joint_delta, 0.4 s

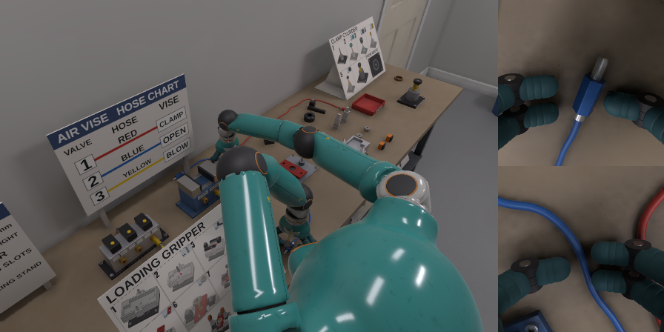R joints 90 39 -65 34 -105 75 -53, 703 -298 2, 18 -8 -98, -37 -93 1, 14, tips 0 -16 130, 12 15 130, -12 15 130. L joints 144 0 -116 98 -56 38 120, 277 -150 0, 1 0 -100, 95 31 1, 32, tips 0 25 130, 12 -24 130, -12 -24 130. Torso joints 447. Base. Camera -28 376 884, 50 -55 -67, -74 -67 -1

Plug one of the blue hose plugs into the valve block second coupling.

R499500500501500499501489t500507500i500494500m500494501 L501500500500500500500488t500494500i500506500m500506500 B500500500
